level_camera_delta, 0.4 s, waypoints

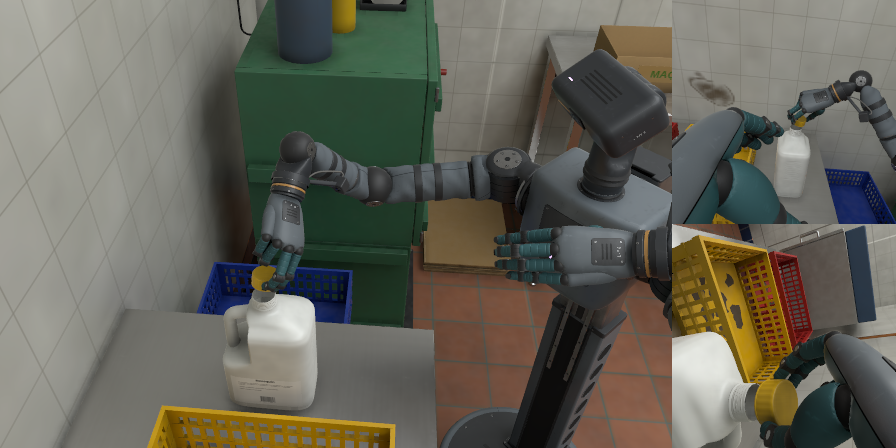R -122 765 765, -49 84 -24, 30 -9 -95, 40, tips 15 19 124, 23 74 125, 6 75 126, -10 43 56, -22 42 51. L 281 601 656, -35 66 66, 94 26 24, 96, tips 15 12 123, 21 -106 124, 4 -106 125, -13 -107 122, -28 -104 102. Camera 1073, 0 65 76, 100 1 0

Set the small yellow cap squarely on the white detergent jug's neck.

R501522502488496510485t501522495i499490498m500488497r500500500l500500500 L500500500500500500500
